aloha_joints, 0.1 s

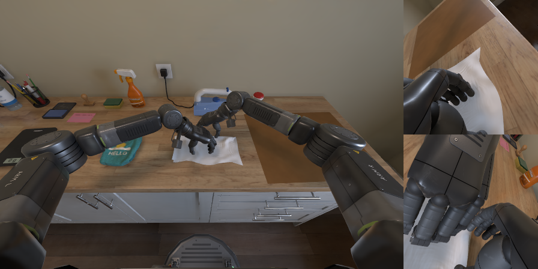R joints 71 23 -78 68 97 -58 -43, 543 -33 956, 0 0 -100, 19 98 0, 55, tips 15 12 124, 21 82 125, 4 82 125, -12 82 122, -28 85 109. L joints 69 29 -82 91 87 -54 -26, 448 -1 956, -1 0 -100, -12 99 0, 56, tips 15 -11 124, 21 -82 125, 4 -82 125, -12 -82 122, -28 -84 109. Torso joints 390. Base. Head 0 48. Camera 73 0 1481, 67 0 -74, 0 -100 0
[1.203, 0.498, -1.426, 1.595, 1.523, -0.950, -0.460, 0.58, 0.015, -0.011, 0.124, 0.021, -0.082, 0.125, 0.004, -0.082, 0.125, -0.012, -0.082, 0.122, -0.028, -0.084, 0.109, 1.239, 0.398, -1.369, 1.183, 1.686, -1.012, -0.751, 0.58, 0.015, 0.012, 0.124, 0.021, 0.082, 0.125, 0.004, 0.082, 0.125, -0.012, 0.082, 0.122, -0.028, 0.085, 0.109, 0.390, 0.000, 0.000, 0.000, -0.001, 0.836]

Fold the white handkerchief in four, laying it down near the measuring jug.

[1.195, 0.438, -1.428, 1.528, 1.563, -0.965, -0.567, 0.58, 0.015, -0.011, 0.124, 0.021, -0.082, 0.125, 0.004, -0.082, 0.125, -0.012, -0.082, 0.122, -0.027, -0.085, 0.109, 1.229, 0.339, -1.357, 1.101, 1.714, -1.044, -0.869, 0.57, 0.015, 0.012, 0.124, 0.021, 0.082, 0.125, 0.004, 0.082, 0.125, -0.012, 0.083, 0.122, -0.028, 0.085, 0.109, 0.390, 0.000, 0.000, 0.000, -0.004, 0.834]
